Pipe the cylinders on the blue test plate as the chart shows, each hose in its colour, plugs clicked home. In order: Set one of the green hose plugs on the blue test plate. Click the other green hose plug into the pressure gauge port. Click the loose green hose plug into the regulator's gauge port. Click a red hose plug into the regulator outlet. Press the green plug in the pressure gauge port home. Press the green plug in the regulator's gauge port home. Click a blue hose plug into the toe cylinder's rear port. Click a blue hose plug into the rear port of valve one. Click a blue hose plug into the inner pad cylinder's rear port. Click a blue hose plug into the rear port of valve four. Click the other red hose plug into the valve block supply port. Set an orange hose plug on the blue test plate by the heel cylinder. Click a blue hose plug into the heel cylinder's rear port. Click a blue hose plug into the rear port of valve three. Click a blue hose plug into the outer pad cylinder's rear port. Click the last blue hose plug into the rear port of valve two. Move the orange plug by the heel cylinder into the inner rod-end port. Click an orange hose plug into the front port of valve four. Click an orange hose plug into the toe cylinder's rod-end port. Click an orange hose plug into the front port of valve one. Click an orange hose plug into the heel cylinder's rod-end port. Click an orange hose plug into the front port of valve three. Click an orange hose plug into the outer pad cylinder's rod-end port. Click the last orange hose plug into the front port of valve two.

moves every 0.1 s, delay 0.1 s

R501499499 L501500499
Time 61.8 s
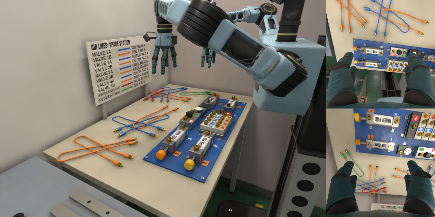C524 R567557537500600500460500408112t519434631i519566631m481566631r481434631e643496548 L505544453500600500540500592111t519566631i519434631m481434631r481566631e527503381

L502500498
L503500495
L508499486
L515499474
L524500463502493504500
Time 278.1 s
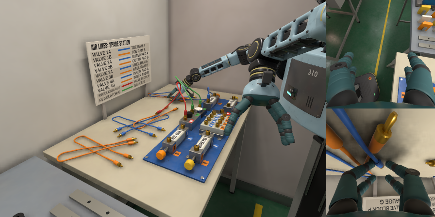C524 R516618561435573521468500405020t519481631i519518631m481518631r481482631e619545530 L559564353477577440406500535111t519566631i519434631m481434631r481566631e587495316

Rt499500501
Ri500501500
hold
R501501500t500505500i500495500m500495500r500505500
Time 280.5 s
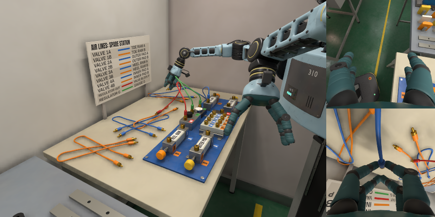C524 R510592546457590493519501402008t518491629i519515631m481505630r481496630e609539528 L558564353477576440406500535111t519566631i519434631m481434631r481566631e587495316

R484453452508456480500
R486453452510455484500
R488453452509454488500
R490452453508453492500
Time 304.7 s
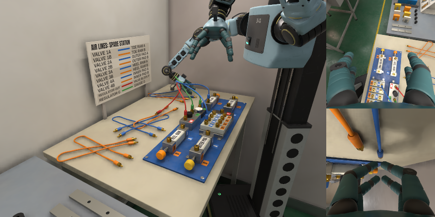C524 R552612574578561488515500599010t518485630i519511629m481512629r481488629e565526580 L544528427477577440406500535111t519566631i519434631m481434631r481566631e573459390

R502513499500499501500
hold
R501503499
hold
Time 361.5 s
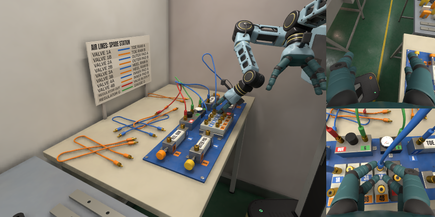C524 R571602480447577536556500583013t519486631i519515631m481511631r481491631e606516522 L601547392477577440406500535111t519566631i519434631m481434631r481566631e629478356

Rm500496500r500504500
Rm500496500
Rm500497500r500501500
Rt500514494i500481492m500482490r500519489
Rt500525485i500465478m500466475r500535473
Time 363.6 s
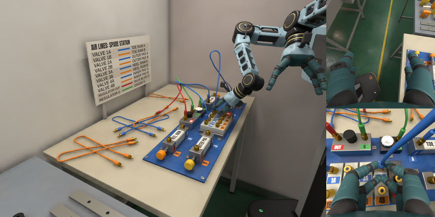C524 R570604479448576540555494583007t519490629i519513630m481505630r481496630e605518519 L601547392477577440406500535111t519566631i519434631m481434631r481566631e629478356

hold
hold
hold
hold
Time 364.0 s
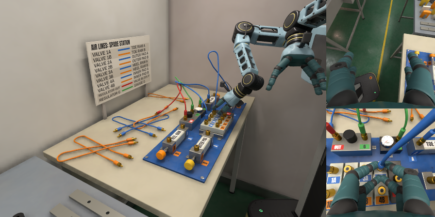C524 R570604479448576539555494583007t518490629i519513630m481505630r481496630e605518519 L601547392477577440406500535111t519566631i519434631m481434631r481566631e629478356

hold
hold
hold
hold
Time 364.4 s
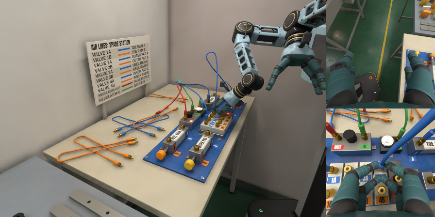C524 R570604479448576539555494583007t518490629i519513630m481505630r481496630e605518520 L601547392477577440406500535111t519566631i519434631m481434631r481566631e629478356

Rt500524486i500463475m500465472r500536471
Rt500510496i500484493m500485492r500516492
R502500501t500499500i500501500m500501500r500499500
Rt500497500i500503500m500503500r500497500
Rt500496500i500505500m500505500r500495500
Rt500491500i500509500m500512500r500486500
Rt500489501
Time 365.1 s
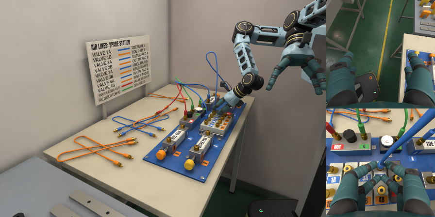C524 R571604479449576539555494583014t518486630i519516630m481509630r481493631e605518520 L601547392477577440406500535111t519566631i519434631m481434631r481566631e629478356

Rt500493501i500503500m500510500r500489500
Rt500499501m500505500
Rr500497500
hold
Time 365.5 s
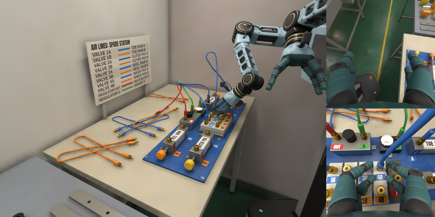C524 R571604480449576539555494583029t518477631i519522631m481520631r481480631e605518520 L601547392477577440406500535111t519566631i519434631m481434631r481566631e629478356

R501499499
R503497498
R507490496
R513482493
R523466490498500497500
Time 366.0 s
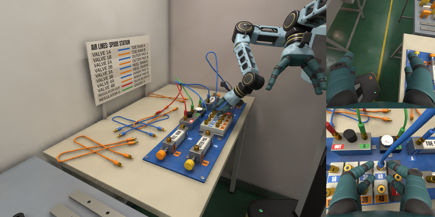C524 R571603479449576539555494583027t518479631i519522630m481521631r481479631e605517520 L601547392477577440406500535111t519566631i519434631m481434631r481566631e629478356

R532451488495500493500
R539440492490501488500
R541435498487501483500
R542435506484501479500
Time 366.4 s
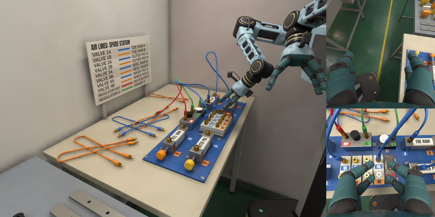C524 R580590475453581535554495584027t518479631i519522630m481521631r481479631e608510524 L601547392477577440406500535111t519566631i519434631m481434631r481566631e629478356

R542438513482501477500
R543442519482501476500
R544446524482501476500
R542453526484501478500e548503547
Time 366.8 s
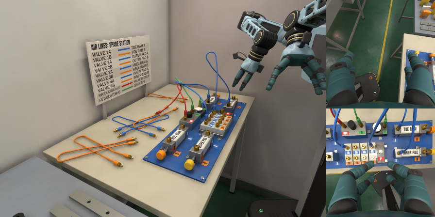C524 R594570478475595518555499584027t518479631i519522630m481521631r481479631e620504542 L601547392477577440406500535111t519566631i519434631m481434631r481566631e629478356

R538460526487501482500
R530470521491500486500
R521480515494500491500
R512489508
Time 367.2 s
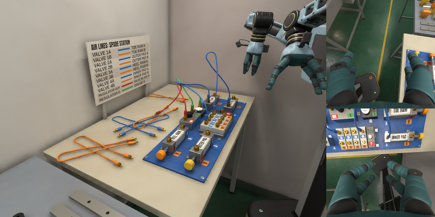C524 R607556486495600502555501584027t518479631i519522630m481521631r481479631e635505557 L601547393477577440406500535111t519566631i519434631m481434631r481566631e629478356

hold
hold
hold
hold
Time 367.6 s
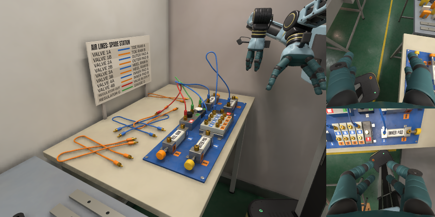C524 R610553488499600499555501584027t518479631i519522630m481521631r481479631e638507559 L601547393477577440406500535111t519566631i519434631m481434631r481566631e629478356

hold
R501499500
B500501498
B501503493
B502506484
B503510474
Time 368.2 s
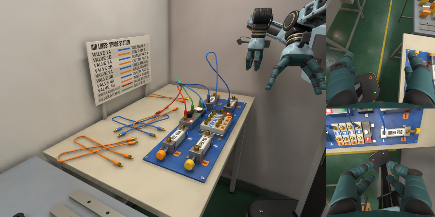C524 R611553489499600500556501583027t518479631i519522630m481521631r481479631e639507559 L600547393477577440407500536111t519566631i519434631m481434631r481566631e628478356

B504513464
B506516456
B507519449
R501500499500500499500 B508522442
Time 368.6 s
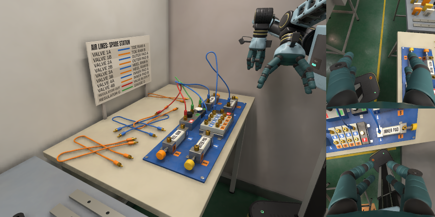C524 R614553491499600500564501577027t518479631i519522630m481521631r481479631e649507558 L594547397471577443411500545111t519566631i519434631m481434631r481566631e618478357

B509525435
B510527429
B510528425
B511529422
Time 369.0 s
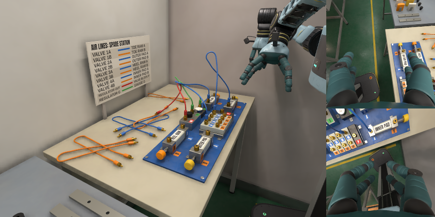C524 R620553494500600500577500564027t518479631i519522630m481521631r481479631e668507553 L583547405460577449421500561111t519566631i519434631m481434631r481566631e598478362

R501499499 B512530419
B512530417
B511530417
B511530419
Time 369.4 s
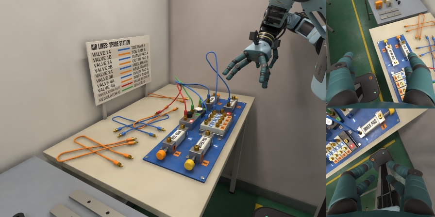C524 R629553496500600500590500543027t518479631i519522630m481521631r481479631e689507542 L571547419450577460438500578111t519566631i519434631m481434631r481566631e576478373

B511529421
B511528424
B510527428
B509525433
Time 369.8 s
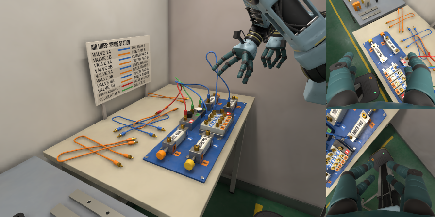C524 R638553496500600500598500521027t518479631i519522630m481521631r481479631e707507527 L564547435442577473458500591111t519566631i519434631m481434631r481566631e558478389

B508523439
B507520446
B506517453
B505514462
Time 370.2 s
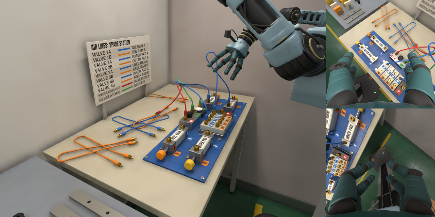C524 R644553495500600500600500502027t518479631i519522630m481521631r481479631e718507512 L560547448438577484476500597111t519566631i519434631m481434631r481566631e546478404

B504512471
B503508480
B501504489
hold
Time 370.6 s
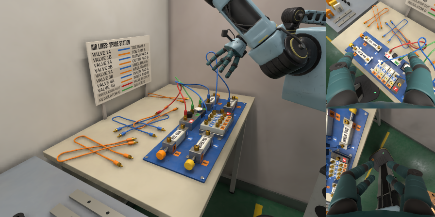C524 R647553494500600500600500493027t518479631i519522630m481521631r481479631e723506504 L559547455436577490485500599111t519566631i519434631m481434631r481566631e541478413

hold
hold
hold
hold
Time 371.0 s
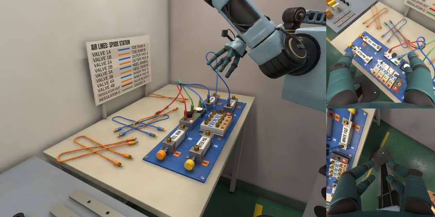C524 R648553493500600500600500492027t518479631i519522630m481521631r481479631e723506503 L560547455436577491486500599111t519566631i519434631m481434631r481566631e541478413

L494500502502498500500t500494500i500506500m500506500r500494500
L488499505505495499500t500488500i500512500m500512500r500488500
L477498512510490498500t500488500i500512500m500512500r500488500
L466498519515485498500t500489500i500511500m500511500r500489500
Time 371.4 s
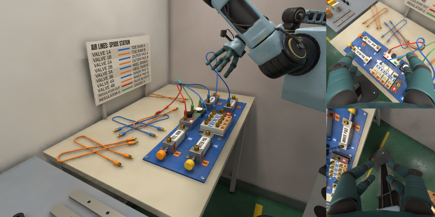C524 R648553494500600500600500492027t518479631i519522630m481521631r481479631e723506503 L558547456437577491483498599105t519560631i519439631m481439631r481561631e540478412

L455498525521479497500t500489500i500511500m500511500r500489500
L448497529525474496500t500489500i500511500m500511500r500489500
L445496530528470495500t500489500i500511500m500511500r500489500
L445495530528468495500t500489500i500511500m500511500r500489500e486513486
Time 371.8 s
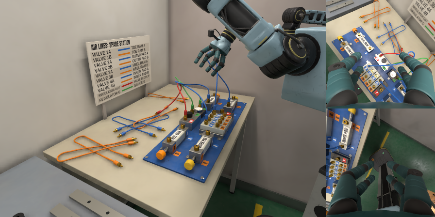C524 R648553494500600500600500492027t518479631i519522630m481521631r481479631e723507503 L545546464442581494463480591078t519546631i519452631m481452631r481548631e534483407

L446494529528466494500t500489500i500511500m500511500r500489500e488512489
L447494528528465494500t500489500i500511500m500511500r500489500e489513493
L448495527528464493500t500488500i500512500m500512500r500488500e486520497
L448497526527463492500t500488500i500512500m500512500r500488500e487521501
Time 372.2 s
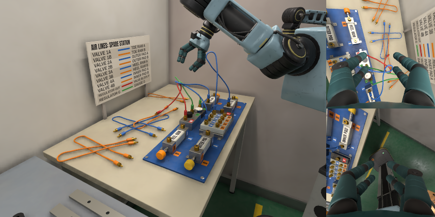C524 R648553493500600500600500492027t518479631i519522630m481521631r481479631e723507503 L528545474450586499431460560052t519533631i519464631m481464631r481536631e530487404

L449499526526462491500t500494500i500512500m500512500r500488500
L450500526525462490500t500495500i500506500m500506500r500494500
L452503527524462490500t500498499i500503499m500503499r500497499
L454505527523461490500t500493498i500508497m500508497r500492497
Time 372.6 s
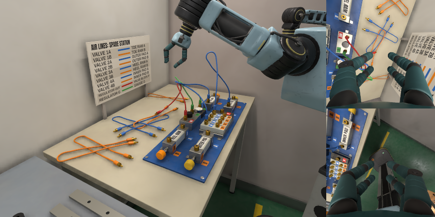C524 R648553494500600500600500492027t518479631i519522630m481521631r481479631e723507503 L511545483458591504410458513030t519523631i519477632m481477632r481523632e526493405

L456508527522460489500t500499500i500502500m500502500r500498500
L458512528521460488500
L460516528520460487500i500498501m500498501r500502501
L463521528519460487500
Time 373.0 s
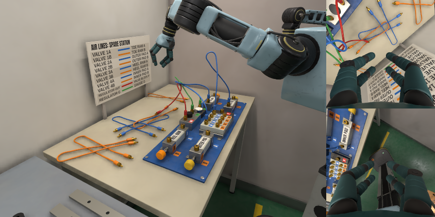C524 R648553493500600500600500492027t518479631i519522630m481521631r481479631e723507503 L496547493468594510411473463023t519520631i519480631m481480631r481520631e526498411

L466528527518460487500t500501500
L470534525516460486500
L476543520515461486500
L483550515514461485500
